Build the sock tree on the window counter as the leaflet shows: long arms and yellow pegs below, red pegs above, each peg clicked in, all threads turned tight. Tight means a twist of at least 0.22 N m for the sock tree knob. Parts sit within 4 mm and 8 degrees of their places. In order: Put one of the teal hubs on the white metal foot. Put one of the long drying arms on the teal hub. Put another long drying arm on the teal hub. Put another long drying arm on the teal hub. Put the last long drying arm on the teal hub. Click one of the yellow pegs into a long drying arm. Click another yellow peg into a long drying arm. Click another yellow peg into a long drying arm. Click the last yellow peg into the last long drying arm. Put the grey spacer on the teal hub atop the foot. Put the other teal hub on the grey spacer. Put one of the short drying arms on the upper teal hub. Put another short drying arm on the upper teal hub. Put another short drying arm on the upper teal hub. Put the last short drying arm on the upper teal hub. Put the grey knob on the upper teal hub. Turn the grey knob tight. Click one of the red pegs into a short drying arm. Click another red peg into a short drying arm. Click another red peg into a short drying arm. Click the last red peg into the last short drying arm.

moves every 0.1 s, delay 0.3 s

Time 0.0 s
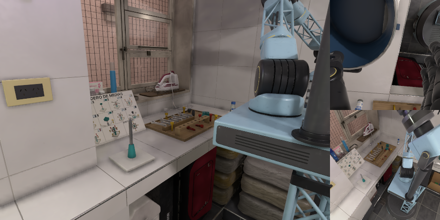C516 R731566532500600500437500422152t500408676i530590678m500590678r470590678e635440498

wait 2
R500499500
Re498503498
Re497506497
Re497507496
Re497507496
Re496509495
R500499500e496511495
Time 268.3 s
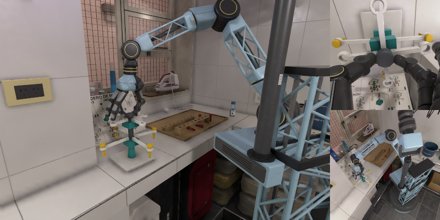C516 R465568467495600497416495446031t500472675i530594676m500526677r470595676e573458492

R500499501500543500500
R500499501500543500500
R500499501500544501500e498496485
R500499501501544501500
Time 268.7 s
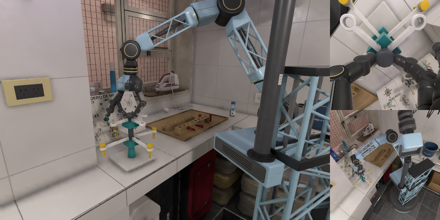C516 R465568467495600500401495510031t500472675i530594676m500526677r470595676e573454482

R500499501500544500500
R500499501500543500500
R500499501501541500500
R500499501501536500500
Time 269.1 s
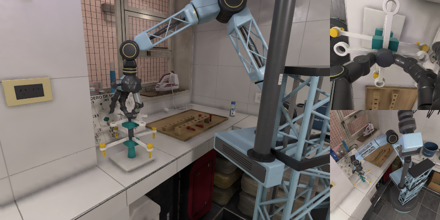C516 R465568467496600503427495568031t500472676i530594676m500525677r470595676e572452475

R500499501500529500500
R500498501500523500500
R500498501501520500500
R500499501501520500500
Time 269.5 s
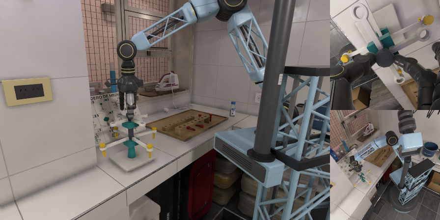C516 R464568467499600505479495598031t500472676i530594676m500525678r470595676e571452469

R500499501500520500500
R500499501500520500500
R500499501501520500500
R500498501501520500500
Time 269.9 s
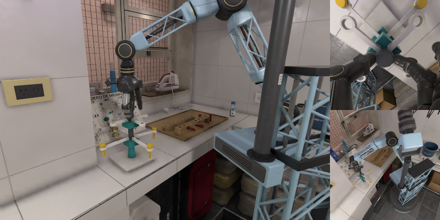C516 R464568467501600505512495599031t500472676i530594676m500525678r470595676e570452467

R500498501500517500500
R500499502500513500500
hold
hold
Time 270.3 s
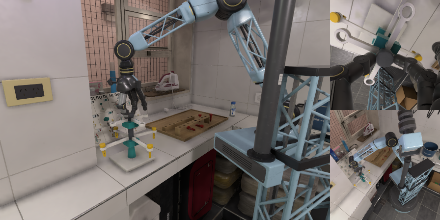C516 R464568467502600505541495591031t500472676i530594676m500526678r470595676e569452465

hold
R500498501500506500500
R500498501500511500500
R500499501501515500500e499500500
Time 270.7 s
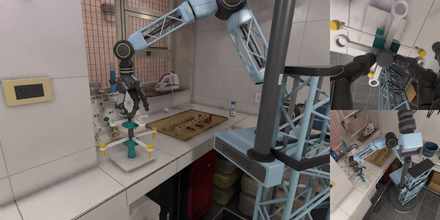C516 R464568467503600504551495586031t500472676i530594676m500525678r470595676e568452464

R500498501501518500500
R500498502500519500500
R500499502500519500500
R500498502500517500500
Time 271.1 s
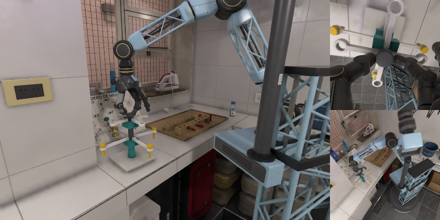C516 R464568467503600504562495578031t500472676i530594676m500526678r470595676e568452464

R500498502500514500500
R500499501500509500500
hold
hold
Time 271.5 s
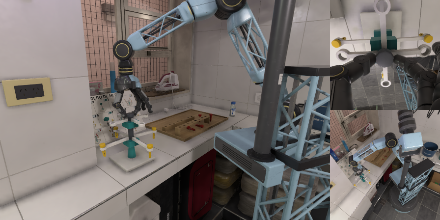C516 R464568467504600503580495560031t500472676i530594676m500526678r470595676e568452462

Rt500517494m500476491
R500498502500500500500t500506499m500491498
Rt500499500m500500501
Rm500501500
Rt500499499
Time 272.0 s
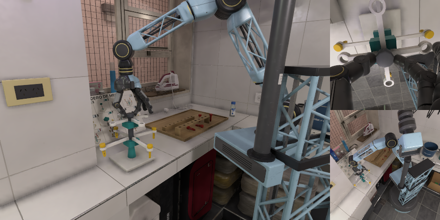C516 R464568467504600502584495554031t500472676i530594676m500526678r470595676e567452462

R501500500m500500499
Rt500498499m500502499
Rt500494500i500510495m500507499r500510495
R501500500t500493500i500519489r500517491
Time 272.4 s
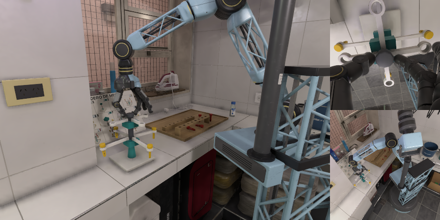C516 R464568467504600502584495554036t500469676i530594676m500528678r470595676e568452462

Rt500496500i500520489m500505500r500517491
R501500500i500519487r500516489
Ri500512491r500514489
Rt500501500i500509493r500511491
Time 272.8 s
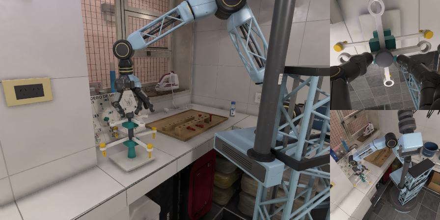C516 R464568467504600503584495554046t500464676i530606670m500533677r470606670e568452462

hold
R501496500r500504497
R501489500i500501499
R505479505
